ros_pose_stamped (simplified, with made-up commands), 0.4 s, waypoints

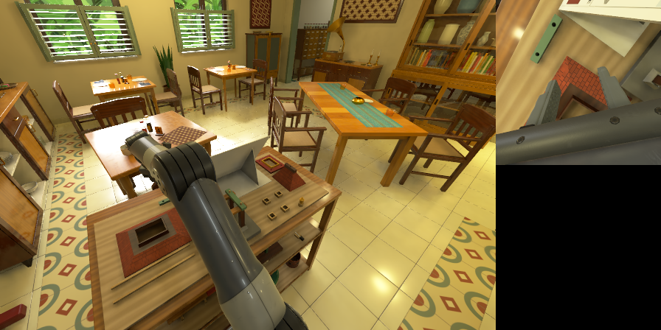R 678 9 193, 15 -21 -97, -65 -76 6, 51. Base. Camera 12 102 719, 65 -48 -59, -59 -80 0
pose: {position: {x: 0.6785, y: 0.0088, z: 0.1930}, orientation: {x: 0.931, y: -0.343, z: 0.108, w: 0.071}}
gripper: {position: 0.0507}
base: {forward: 0.0000, left: 0.0000, turn_left: 0.000}

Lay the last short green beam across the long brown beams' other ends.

pose: {position: {x: 0.7724, y: 0.0201, z: 0.0726}, orientation: {x: 0.849, y: -0.493, z: 0.160, w: 0.099}}
base: {forward: 0.0000, left: -0.0002, turn_left: 0.000}
